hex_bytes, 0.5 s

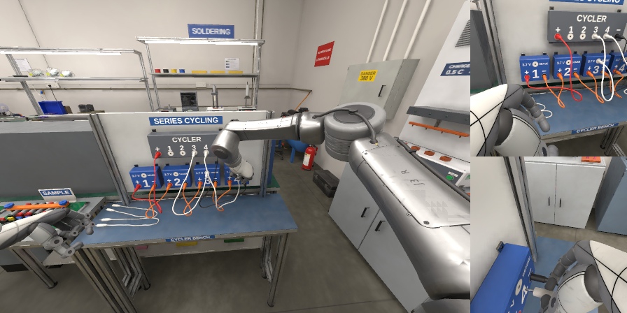R 11 391 585, -30 83 47, 94 34 0, 0, tips 18 41 122, 20 63 123, 7 49 67, -11 47 60. L -389 376 274, 57 82 10, 17 0 -98, 11, tips 17 -31 122, 18 -70 123, 7 -47 80, -11 -43 71. Base. Camera 1339, 0 44 90, 100 0 0

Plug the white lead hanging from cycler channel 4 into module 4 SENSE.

89A7ED8307AF7DB885FF37FD7CB8217F9826819800800800800800800800800800800800800E60800800800800800800800800800800800800800800800
